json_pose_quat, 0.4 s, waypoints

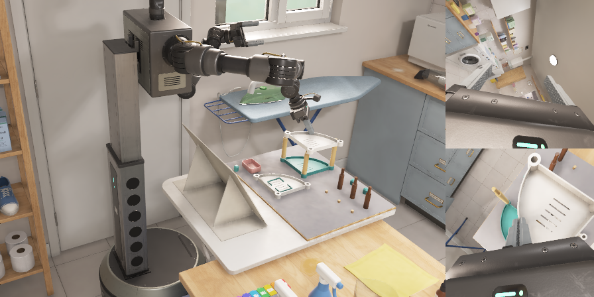R 540 -471 1109, 40 -31 -86, -61 -79 0, 3. L 521 -30 1398, 76 -62 20, -46 -29 84, 110. Base. Camera -622 -1908 2010, 41 77 -48, 89 -44 4
{"right": {"position": [0.540, -0.471, 1.109], "rotation": [0.084, 0.914, -0.311, 0.246], "gripper": 0.003}, "left": {"position": [0.521, -0.030, 1.398], "rotation": [0.586, 0.622, 0.108, 0.508], "gripper": 0.110}, "base": [0.000, 0.000, 0.000]}

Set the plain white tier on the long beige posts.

{"right": {"position": [0.580, -0.404, 1.102], "rotation": [0.085, 0.914, -0.311, 0.246], "gripper": 0.000}, "left": {"position": [0.521, -0.029, 1.398], "rotation": [0.586, 0.623, 0.107, 0.507]}}
